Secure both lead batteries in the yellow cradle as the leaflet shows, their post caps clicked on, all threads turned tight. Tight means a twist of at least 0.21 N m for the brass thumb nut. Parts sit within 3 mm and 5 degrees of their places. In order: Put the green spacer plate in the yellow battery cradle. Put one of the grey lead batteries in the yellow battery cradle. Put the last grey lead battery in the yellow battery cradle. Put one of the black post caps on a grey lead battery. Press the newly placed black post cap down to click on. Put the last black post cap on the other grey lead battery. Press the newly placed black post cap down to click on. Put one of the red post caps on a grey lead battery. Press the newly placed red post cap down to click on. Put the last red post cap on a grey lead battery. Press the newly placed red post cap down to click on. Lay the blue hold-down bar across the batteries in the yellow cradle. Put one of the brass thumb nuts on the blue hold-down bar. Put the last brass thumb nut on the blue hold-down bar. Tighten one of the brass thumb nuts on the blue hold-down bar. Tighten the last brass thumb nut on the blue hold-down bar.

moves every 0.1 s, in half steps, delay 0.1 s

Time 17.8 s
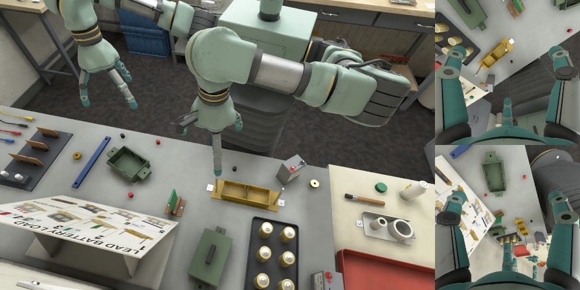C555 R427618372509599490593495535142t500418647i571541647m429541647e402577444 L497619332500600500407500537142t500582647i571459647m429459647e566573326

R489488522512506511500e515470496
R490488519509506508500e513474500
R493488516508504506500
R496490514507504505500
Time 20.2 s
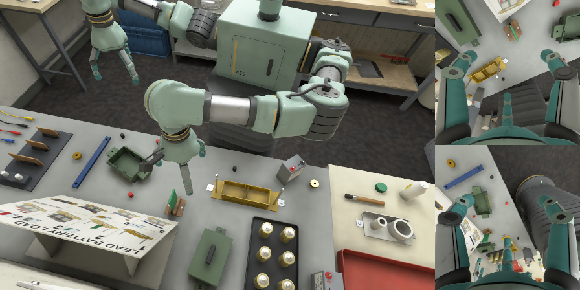C555 R423622403500600499593500538123t500429648i559534650m441534650e399587463 L476640323501600500403501522121t500571648i559466650m441466650e548586328

R504502515t500502499i501501498m499501498 L453590477498490501500t500498499i501500498m499500498
Rt500505500i497499499m503499499 L466594484498492501500t500495500i498501499m502501499
Rt500506500i496498500m504498500 L480590491t500493500i496502500m504502500
Ri496498500m504498500 L492572496t500495500i496502500m504502500
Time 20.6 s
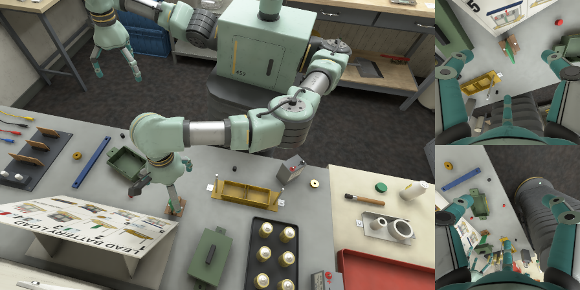C555 R423623405500600500592500539125t500430647i561535647m439535647e399590466 L467657318501600500401501516124t500570647i561465647m439465647e537597331

Ri496497500m504497500 L498550501i496502500m504502500
Ri497498500m503498500 L501524502t500499500i497502500m503502500
Rt500501500 Lt500499500
Rt500505501i490495501m510495501 L504498502t500496501i491505501m509505501
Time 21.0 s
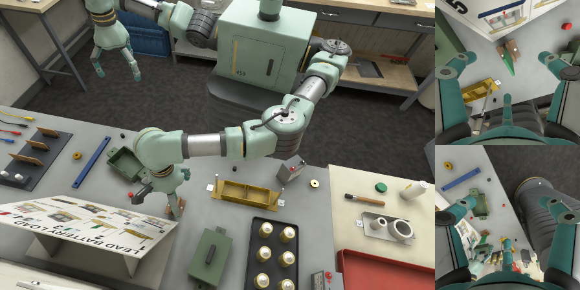C555 R423623405500600500592500539116t500434647i557533647m443533647e399589466 L466666318501600500401501515114t500565647i556467647m444467647e536605331

Rt500501500i497498500m503498500 Lt500499500i499500500m501500500
Rt500502500i496498500m504498500 Lt500495501i492505501m508505501
Rt500512500i485491500m515491500 Lt500501499i504498499m496498499
Rt500501500i498499500m502499500
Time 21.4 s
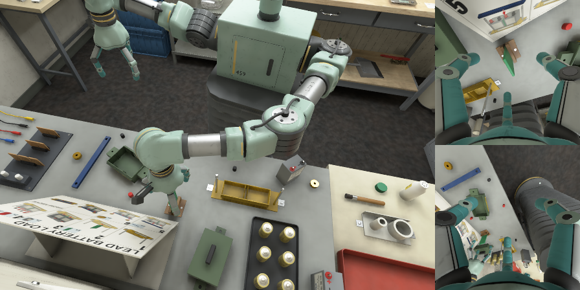C555 R423623405500600500592500539101t500439647i549529647m451529647e399589466 L466666318500600500401500515103t500561647i551471647m449471647e536605331

Rt500501500i502501500m498501500 Li505497499m495497499
Ri507504499m493504499 Lt500501500
hold
hold
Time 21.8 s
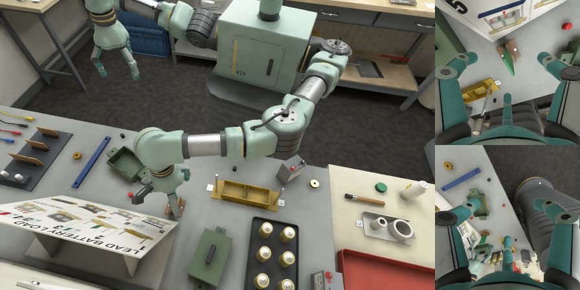C555 R423623405500600500592500539101t500440647i550529647m450529647e399589466 L466666318500600500401500515112t500564646i555468646m445468646e536605331

Lt500493500i496502500m504502500
Lt500486500i489506500m511506500
Lt500488500i489506500m511506500
Li489506500m511506500
Lt500497500i489506500m511506500
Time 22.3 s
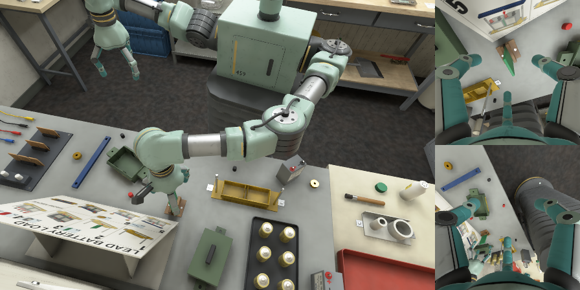C555 R423623405500600500592500539103t500440647i551530646m449530646e399589466 L466666318500600500401500515089t500552647i546473646m454473646e536605331

Lt500498500i490506500m510506500
Lt500495500i490506500m510506500
Lt500490500i490506500m510506500
Lt500488500i490506500m510506500
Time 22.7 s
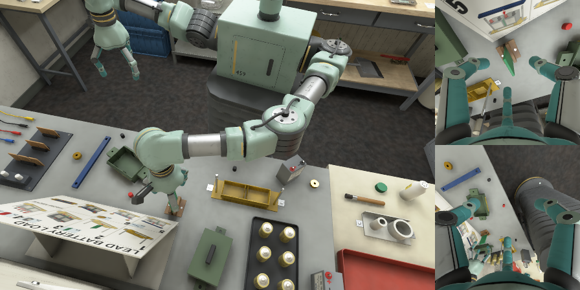C555 R423623405500600500592500539103t500440647i551530646m449530646e399589466 L466666318500600500401500515069t500548647i535480646m465480646e536605331

Lt500488500i490506500m510506500
Lt500488500i490506500m510506500
Lt500488500i496503500m504503500
Lt500489500i496503500m504503500
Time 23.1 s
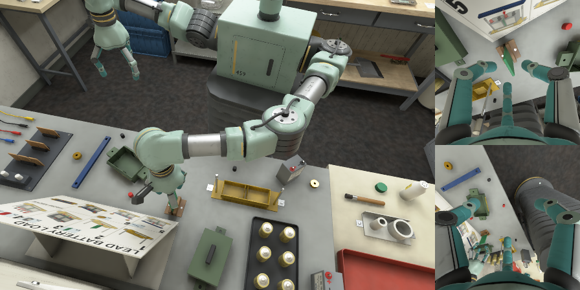C555 R423623405500600500592500539103t500440647i551530646m449530646e399589466 L466666318500600500401500515044t500534647i524486647m476486647e536605331

Lt500497499i495503498m505503498
Lt500490496i482510493m518510493
Lt500496499i496502499m504502499
Lt500489496i490505495m510505495
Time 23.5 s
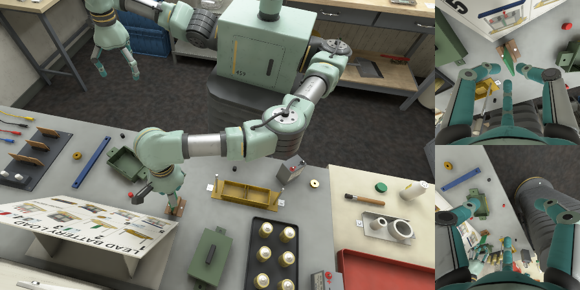C555 R423623405500600500592500539103t500440647i551530646m449530646e399589466 L466666318500600500401500515018t500522645i513493643m487493643e536605331

Lt500503502i506497503m494497503
Li508496503m492496503
Li509495504m491495504
hold
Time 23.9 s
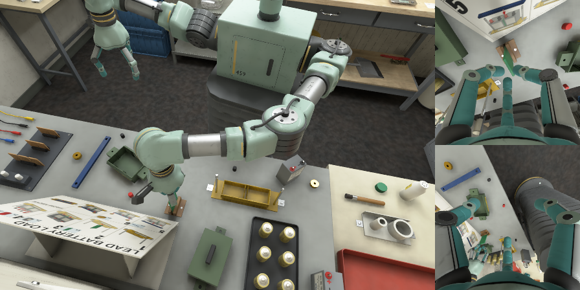C555 R423623405500600500592500539103t500440647i551530646m449530646e399589466 L466666318500600500401500515021t500521645i515492645m485492645e536605331

hold
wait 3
L505496503
hold
L507494502
